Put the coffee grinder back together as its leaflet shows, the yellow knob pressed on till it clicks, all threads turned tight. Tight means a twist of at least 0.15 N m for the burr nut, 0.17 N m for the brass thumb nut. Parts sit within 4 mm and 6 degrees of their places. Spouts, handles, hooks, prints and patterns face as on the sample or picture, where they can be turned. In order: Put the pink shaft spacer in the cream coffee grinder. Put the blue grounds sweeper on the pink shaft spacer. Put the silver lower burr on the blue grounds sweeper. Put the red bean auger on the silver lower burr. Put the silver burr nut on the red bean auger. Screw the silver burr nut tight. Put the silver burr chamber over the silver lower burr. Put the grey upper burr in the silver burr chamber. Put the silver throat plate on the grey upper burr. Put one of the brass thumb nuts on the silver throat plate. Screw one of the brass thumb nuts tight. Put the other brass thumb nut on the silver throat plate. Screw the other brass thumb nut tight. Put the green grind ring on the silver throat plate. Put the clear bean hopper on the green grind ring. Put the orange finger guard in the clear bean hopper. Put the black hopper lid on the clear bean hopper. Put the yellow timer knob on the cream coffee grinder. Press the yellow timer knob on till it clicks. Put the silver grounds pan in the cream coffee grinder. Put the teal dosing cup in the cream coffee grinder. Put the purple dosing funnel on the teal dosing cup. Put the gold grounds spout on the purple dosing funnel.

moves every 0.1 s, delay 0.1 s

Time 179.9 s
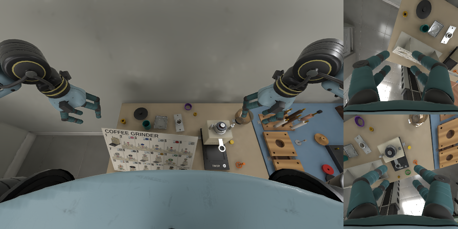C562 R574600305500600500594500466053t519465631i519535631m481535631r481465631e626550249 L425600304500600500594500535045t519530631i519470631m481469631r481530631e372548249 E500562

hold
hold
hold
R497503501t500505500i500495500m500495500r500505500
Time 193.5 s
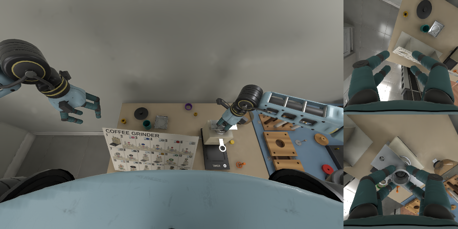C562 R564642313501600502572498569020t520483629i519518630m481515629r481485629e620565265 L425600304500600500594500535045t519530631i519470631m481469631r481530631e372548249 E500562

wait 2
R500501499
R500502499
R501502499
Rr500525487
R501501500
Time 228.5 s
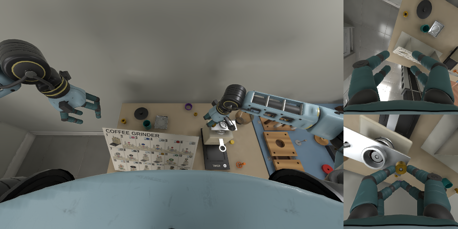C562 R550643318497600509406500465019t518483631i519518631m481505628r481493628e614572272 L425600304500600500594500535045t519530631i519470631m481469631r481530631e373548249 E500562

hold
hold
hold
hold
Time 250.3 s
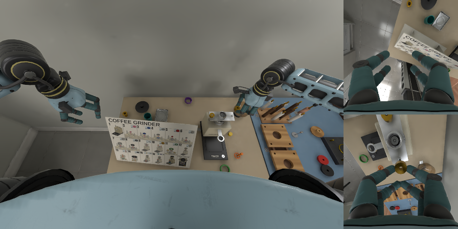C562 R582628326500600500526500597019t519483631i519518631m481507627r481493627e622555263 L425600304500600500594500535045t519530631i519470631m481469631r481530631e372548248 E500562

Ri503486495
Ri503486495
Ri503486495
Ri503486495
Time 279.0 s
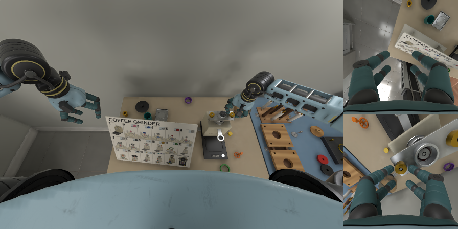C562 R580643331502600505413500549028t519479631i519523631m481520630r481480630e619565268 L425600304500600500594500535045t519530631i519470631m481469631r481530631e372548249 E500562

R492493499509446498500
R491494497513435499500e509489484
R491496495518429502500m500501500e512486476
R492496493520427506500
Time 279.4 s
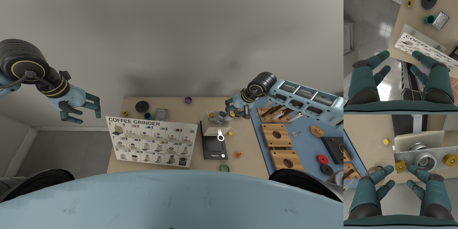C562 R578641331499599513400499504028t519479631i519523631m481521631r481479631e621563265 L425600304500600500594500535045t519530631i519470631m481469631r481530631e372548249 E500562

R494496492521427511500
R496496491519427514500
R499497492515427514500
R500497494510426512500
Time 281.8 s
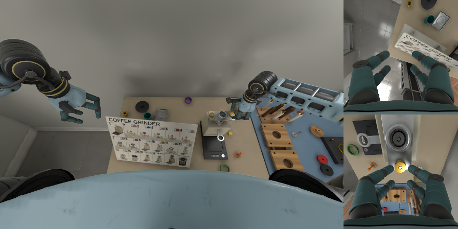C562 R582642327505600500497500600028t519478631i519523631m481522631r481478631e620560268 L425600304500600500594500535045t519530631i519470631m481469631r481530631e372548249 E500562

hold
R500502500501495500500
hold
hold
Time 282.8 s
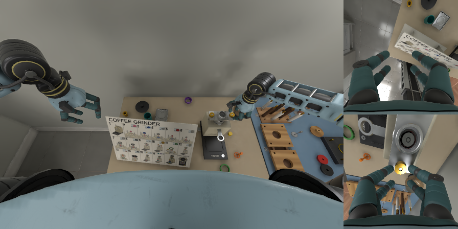C562 R582644328504600501475500597027t519479631i519522631m481522631r481479631e619561268 L425600304500600500594500535045t519530631i519470631m481469631r481530631e372548249 E500562

Rt500499500i500494500m500495500
Ri500499499m500496500r500505500
Rr500505500
Rt500501500i500497499m500499500r500502500
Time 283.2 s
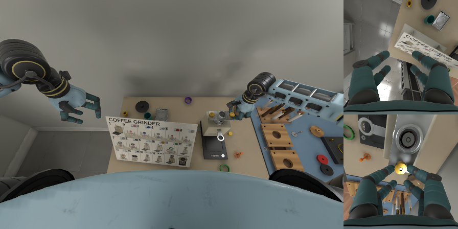C562 R582643329504600501475500597024t519480631i519520632m481513631r481485631e619561268 L425600304500600500594500535045t519530631i519470631m481469631r481530631e372548249 E500562

Rt500512496i500482493m500486493r500513494
Rt500523490i500467483m500471482r500528483
Rt500530484i500457471m500464472r500536473
Rt500528485m500470477r500530477
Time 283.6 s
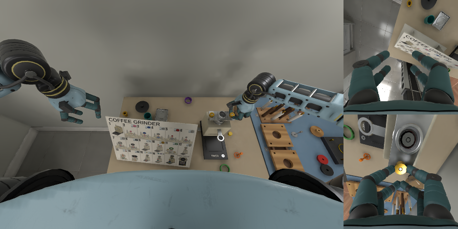C562 R582644328505600501475500597018t519483630i519517631m481504627r481494627e619561268 L425600304500600500594500535045t519530631i519470631m481469631r481530631e372548249 E500562

hold
hold
R500499498500502500500
R500499498500505500500
R500499496500517500500
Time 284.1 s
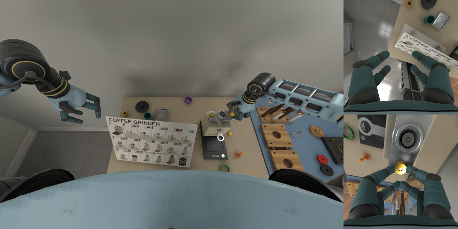C562 R582644328505600502476500597018t519483630i519517631m481503627r481494627e619561268 L425600304500600500594500535045t519530631i519470631m481469631r481530631e372548249 E500562

R500499493500535500500
R499499491500553500500
R498499489500566500500
R496499489499573500500
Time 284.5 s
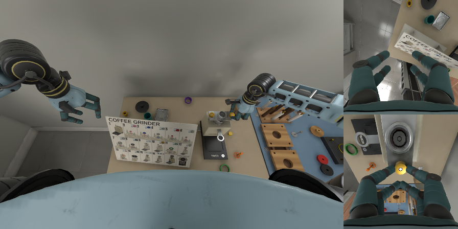C562 R582644327505600500512500599018t519483630i519517631m481503627r481494627e620561268 L425600304500600500594500535045t519530631i519470631m481469631r481530631e372548249 E500562

R494499489499576500500e500500500
R492499491498577499500
R490498493495577497500
R489497496491577497500
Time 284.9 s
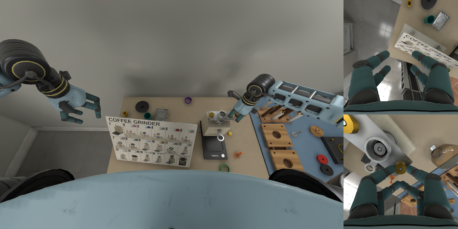C562 R580644324503600495580500561018t519483630i519517631m481503627r481494627e620562267 L425600304500600500594500535045t519530631i519470631m481469631r481530631e372548249 E500562

R489497499487577498500
R490497502485577500500
R491496504483576503500
R493496505482575507500
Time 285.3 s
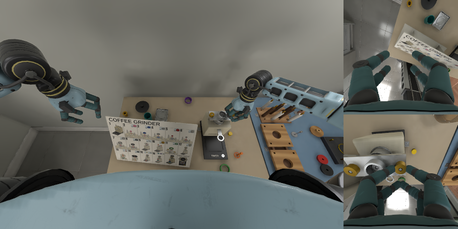C562 R577643323496598482599501483018t519483630i519517631m481503627r481494627e618564271 L425600304500600500594500535045t519530631i519470631m481469631r481530631e373548249 E500562

R495496507481574512500
R498496507485574515500e508498486
R499497507490575514500
R500497507495576509500
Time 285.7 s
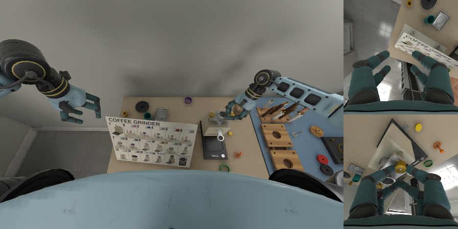C562 R574642325467592478558501418018t519483630i519517631m481503627r481494627e617565270 L425600304500600500594500535045t519530631i519470631m481469631r481530631e372548248 E500562

R501498506498577505500
R500499498500495500500
R500499496501472499500
hold
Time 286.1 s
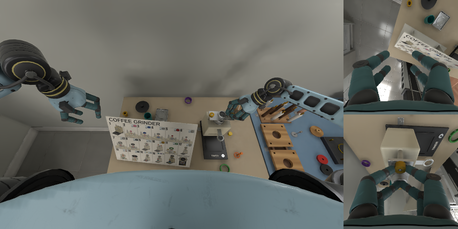C562 R574642327458590491522500402018t519482630i519516631m481503627r481494627e620564265 L425600304500600500594500535045t519530631i519470631m481469631r481530631e372548249 E500562

hold
R500499498
hold
R500499499500502500500
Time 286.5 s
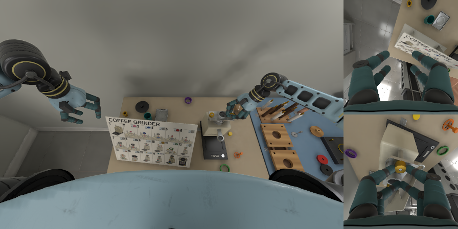C562 R574642326459590486534500406018t520483630i519516631m481503627r481494627e620564266 L425600304500600500594500535045t519530631i519470631m481469631r481530631e372548249 E500562

R500499499500505500500
R500499500500510500500
R501498500500514500500
R501498500500515500500
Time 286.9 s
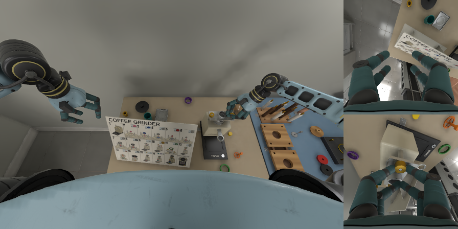C562 R574642326459590488529500404018t519483630i519517631m481503627r481494627e620564265 L425600304500600500594500535045t519530631i519470631m481469631r481530631e372548249 E500562

R501498500500514500500
R500498499500510500500
R500498499
hold
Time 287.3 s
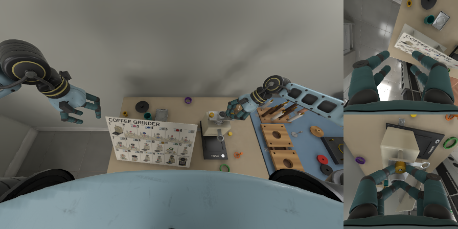C562 R574642326457590493515500401018t519483630i519516631m481503627r481494627e621563263 L425600304500600500594500535045t519530631i519470631m481469631r481530631e372548248 E500562

hold
hold
R500498500501511500500
R500498501501523501500
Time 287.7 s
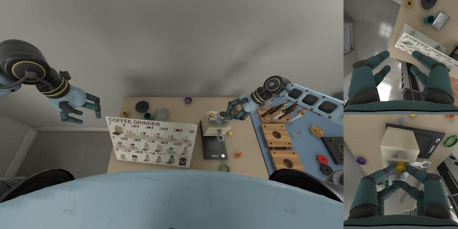C562 R574642326457590494514500401018t519483630i519517631m481503627r481494627e621563263 L425600304500600500594500535045t519530631i519470631m481469631r481530631e372548248 E500562

R501498502501540501500
R502498504500553500500t499527486i501458470
R502499505498562496500
R502499505495564493500
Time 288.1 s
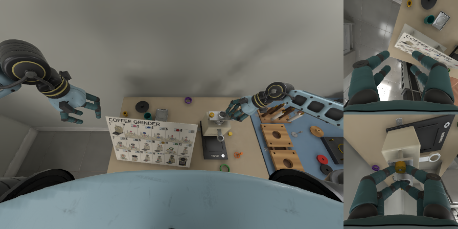C562 R574642328459590512474500403017t517483630i519516631m481503627r481494627e623561258 L425600304500600500594500535045t519530631i519470631m481469631r481530631e372548249 E500562

R501499505494555492500
R500499499502486502500
R499499497
R500499497505465506500t503529485i500460472
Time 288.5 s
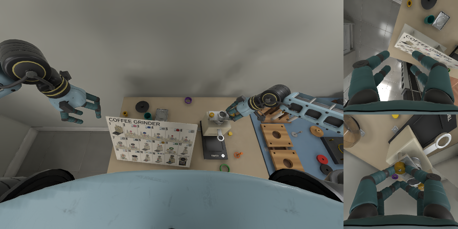C562 R575643329469593519445499416017t516482630i519515630m481503627r481494627e624560256 L425600304500600500594500535045t519530631i519470631m481469631r481530631e373548249 E500562

hold
hold
R501499500501502501500
R501499501500509500500
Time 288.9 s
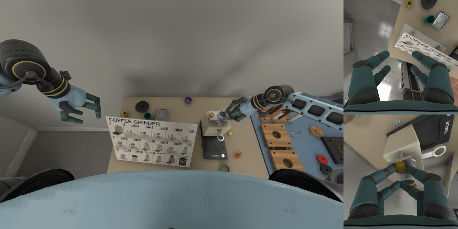C562 R574642329462591516460500408017t519483630i519516630m481503627r481494627e624560257 L425600304500600500594500535045t519530631i519470631m481469631r481530631e373548249 E500562

R501498501500513500500
R501498502500515500500
hold
R501498501501507500500
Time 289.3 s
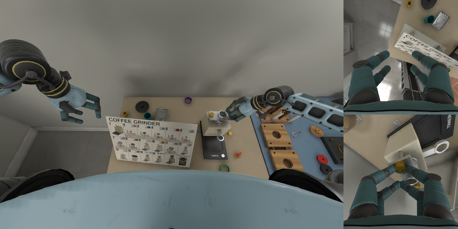C562 R575642329464591521449500414017t518483630i519516630m481503627r481494627e624560256 L425600304500600500594500535045t519530631i519470631m481469631r481530631e372548249 E500562

hold
hold
hold
Rt501527486i499458471
R500500499500500500500
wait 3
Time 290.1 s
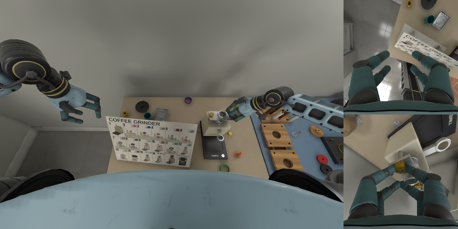C562 R575642329465591522447500415017t518483630i519516630m481503627r481494627e624559255 L425600304500600500594500535045t519530631i519470631m481469631r481530631e372548249 E500562

R500499499500500500500i499459471
hold
Rm500472478r500529478
Rr500528478
Rt501526487i500460473m500474479r500526480
Rt500513495i500478490m500488492r500512492
Rt500499500i500501500m500504500r500496500
Rt500498500i500502500m500506500r500494500
Rt500496500i500504500m500508501r500492501
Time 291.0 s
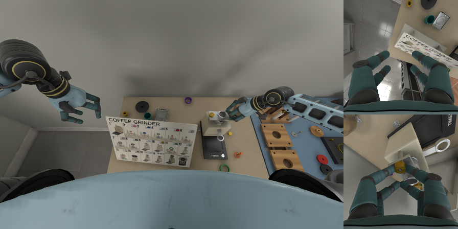C562 R575642329465591522447500415021t518481630i519518631m481506627r481492627e624559255 L425600304500600500594500535045t519530631i519470631m481469631r481530631e372548249 E500562

Rm500505501r500495501
R500500499t500499500r500498501
Rt500501500m500507501r500495501
Rt501501500i500501500m500509502r500493502
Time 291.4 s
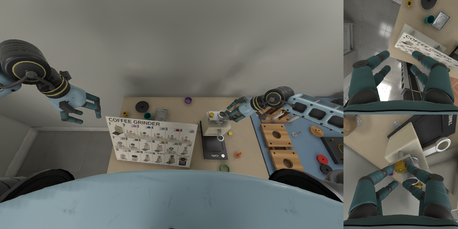C562 R575642329465591522447500415027t518478630i519521631m481511627r481486628e625559255 L425600304500600500594500535045t519530631i519470631m481469631r481530631e372548249 E500562

Rm500509503r500493503
Rm500507502r500495502
Rt500499501m500504502
Ri500501500
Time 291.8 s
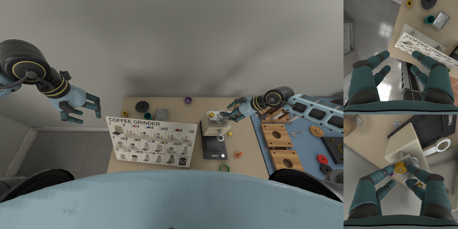C562 R575642329465591522447500415027t519478631i519521631m481522630r481479630e625559255 L425600304500600500594500535045t519530631i519470631m481469631r481530631e372548249 E500562

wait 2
R500496500500501500500t500493500i500508501m500507500r500492501
R500492500t500488500i500513501m500512500r500487501
R501484499i500511500
R501476495500499499500r500493500
R501472486499496498500
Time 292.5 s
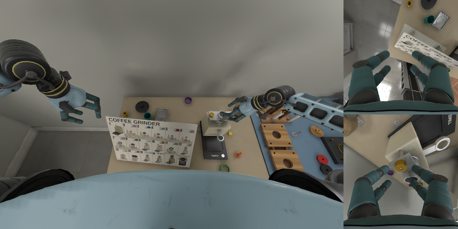C562 R575641329465591522446500416048t519468631i519532631m481532631r481468631e625559254 L425600304500600500594500535045t519530631i519470631m481469631r481530631e372548249 E500562

R501473474498493496500
R502483459497489493500i500501500
R502497447496485491500
R503513440495483490500
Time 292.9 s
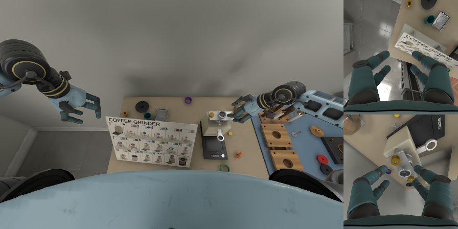C562 R575633323467593519451501413052t519466631i519534631m481534631r481466631e626554249 L425600304500600500594500535045t519530631i519470631m481469631r481530631e372548249 E500562

R502525438495482489500
R502535438495482489500
R502540439496483489500
R502543440497483489500
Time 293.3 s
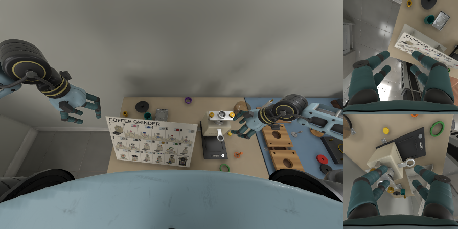C562 R576639305476597510467501405053t519466631i519534631m481534631r481466631e627550243 L425600304500600500594500535045t519530631i519470631m481469631r481530631e372548249 E500562

R501545441497483489500
R501548444498484490500
R500551448498485491500
R501555453499487491500
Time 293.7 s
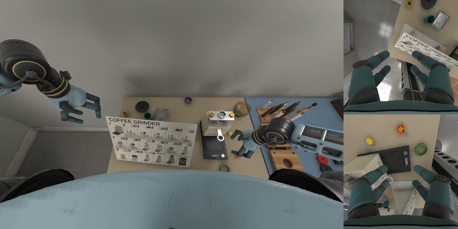C562 R577653287486599503485501401053t519466631i519535631m481534631r481466631e627552242 L425600304500600500594500535045t519530631i519470631m481469631r481530631e372548249 E500562

R500558457500488492500
R500557463500490493500
R500552468500491494500
R500541476500493495500
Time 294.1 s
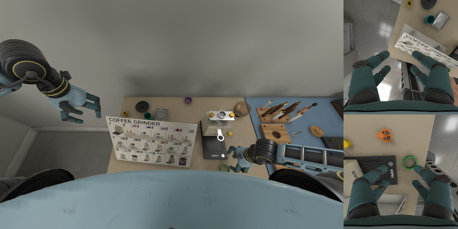C562 R578670274494600501498501400053t519466631i519535631m481534631r481466631e626560246 L425600305500600500594500535045t519530631i519470631m481469631r481530631e372548249 E500562

R500529483
R499517490
hold
R500503497
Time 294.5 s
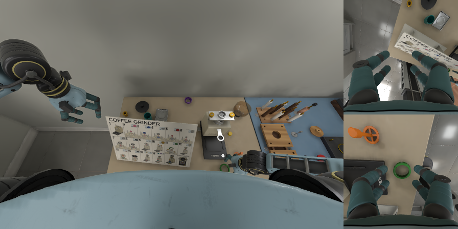C562 R578681267498600501504501400053t519466631i519535631m481534631r481466631e624568248 L425600304500600500594500535045t519530631i519470631m481469631r481530631e372548249 E500562

Re500499504
hold
hold
hold
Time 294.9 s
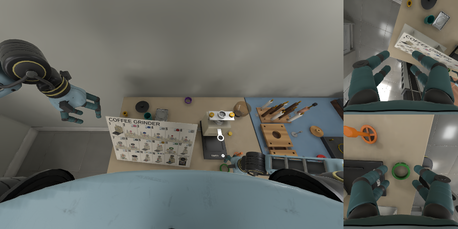C562 R578682267499600501504501400053t519466631i519535631m481534631r481466631e624568249 L425600305500600500594500535045t519530631i519470631m481469631r481530631e372548249 E500562

hold
hold
R498502500
R496506500500501499500
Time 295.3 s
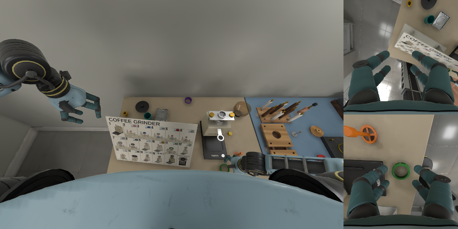C562 R578682267499600501505501400053t519466631i519535631m481534631r481466631e624568249 L425600304500600500594500535045t519530631i519470631m481469631r481530631e372548249 E500562

R493512499500503499500
R490517499500504499500
R491520498
R493520498499502499500
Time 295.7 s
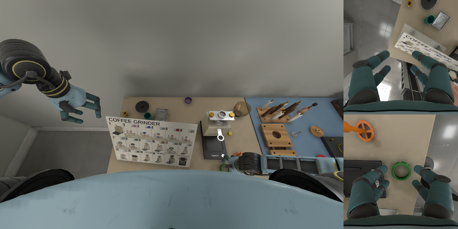C562 R576686267500600501502501400053t519466631i519535631m481534631r481466631e622571250 L425600305500600500594500535045t519530631i519470631m481469631r481530631e372548249 E500562

R496517499
R498514499500501500500
R499510499
R500507499
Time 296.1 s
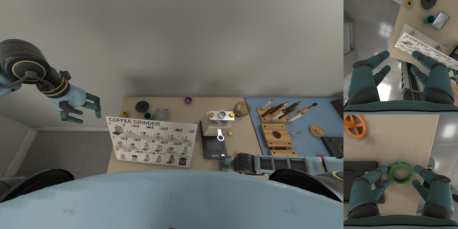C562 R574691267500600500500500400053t519466631i519535631m481534631r481466631e620576252 L425600304500600500594500535045t519530631i519470631m481469631r481530631e372548249 E500562

hold
hold
hold
hold
Rt500512500i500488500m500488500r500512500
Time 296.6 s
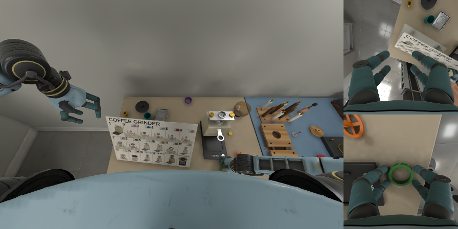C562 R574693267500600500500500400053t519466631i519535631m481534631r481466631e619578253 L425600304500600500594500535045t519530631i519470631m481469631r481530631e372548249 E500562

hold
Rt500507500i500492500m500492500r500508500
Rt500502499i500496499m500497499r500503499
Rt500504498i500492498m500493498r500506498
Rt500503498i500494498m500495498r500505498
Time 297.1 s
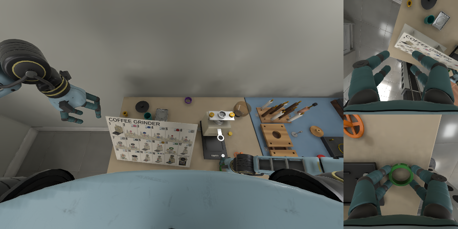C562 R574693267500600500500500400039t519473632i519528632m481527631r481473632e619577253 L425600304500600500594500535045t519530631i519470631m481469631r481530631e372548249 E500562

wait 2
R500499499r500504499
R500498499
R500493500
R500485500
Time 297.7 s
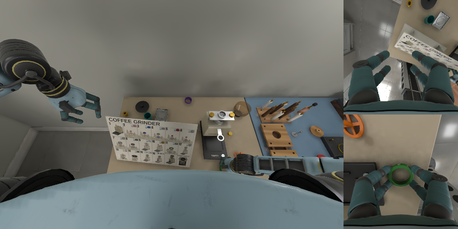C562 R574692267500600500500500400038t519473630i519528631m481527631r481473631e620577253 L425600304500600500594500535045t519530631i519470631m481469631r481530631e372548249 E500562

R500474503
R500462506
R499450512
R498440517t500504500i500493499m500494499r500506499
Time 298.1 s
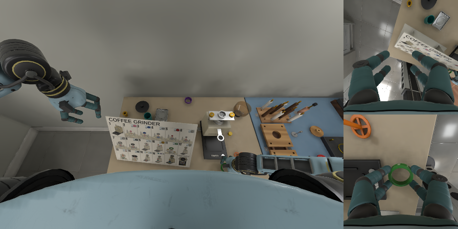C562 R574686268500600501500501400038t519473630i519527631m481527631r481473631e622573251 L425600304500600500594500535045t519530631i519470631m481469631r481530631e372548249 E500562

R497435523t500505499i500492498r500507498
R495433527m500493498r500508498
R492435532
R489437537
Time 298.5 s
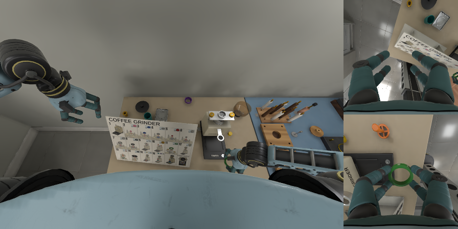C562 R574667274500600501500501400038t519474631i519527631m481526630r481473631e625562248 L425600304500600500594500535045t519530631i519470631m481469631r481530631e372548249 E500562

R485441542
R479443544m500493499
R473446544
R467447541e491509535
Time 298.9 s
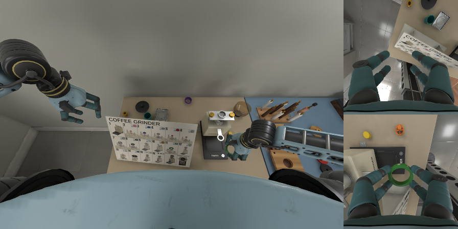C562 R570649287500600501500501400038t519474630i519527631m481526630r481474631e626558249 L425600305500600500594500535045t519530631i519470631m481469631r481530631e372548249 E500562

R461447537
R456447532
R450450525
R445454519
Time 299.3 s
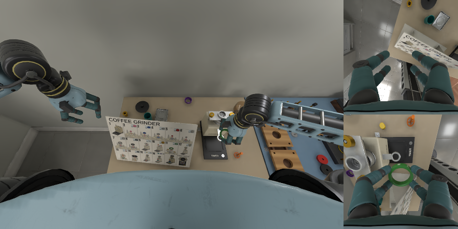C562 R559633299500600500500500400037t519474630i519527631m481526631r481474631e623562260 L425600304500600500594500535045t519530631i519470631m481469631r481530631e372548249 E500562

R443461513
R443469508
R450479503
R461487501t500503500i500494499m500495499r500505499
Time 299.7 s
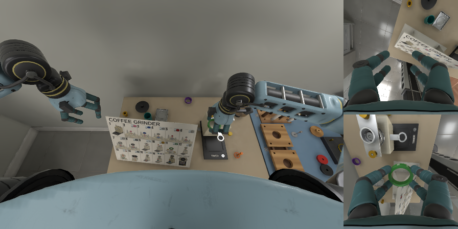C562 R542620304500600500500500400037t519474630i519527630m481526631r481474630e613566276 L425600304500600500594500535045t519530631i519470631m481469631r481530631e373548249 E500562

R474494499t500502500i500495499m500496499r500504499
hold
hold
Ri500496499
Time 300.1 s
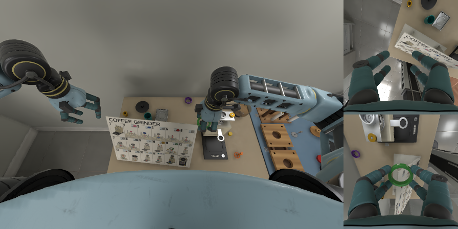C562 R532617304500600500500500400038t519473631i519527630m481526631r481473630e606569285 L425601304500600500594500535045t519530631i519470631m481469631r481530631e373548249 E500562

hold
hold
B501499500
B505493500
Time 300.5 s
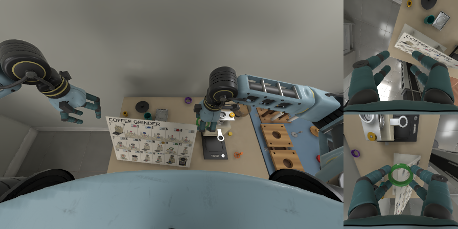C562 R531617304500600500500500400038t519473631i519527630m481526630r481473630e605569285 L425600304500600500594500535045t519530631i519470631m481469631r481530631e373548249 E500562

B512482500
B521469500
B528458500
B532452499
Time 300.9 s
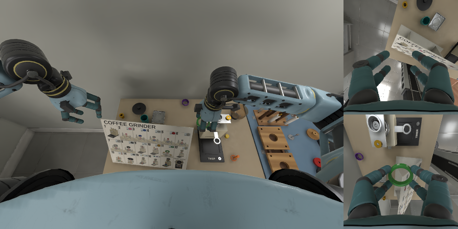C562 R533617305500600501500501400038t519473631i519527630m481526630r481473630e606569285 L427601305501600500594499535045t519530631i519470631m481469631r481530631e373548250 E500562

B532451499
B530455499
B524463500
B517475500
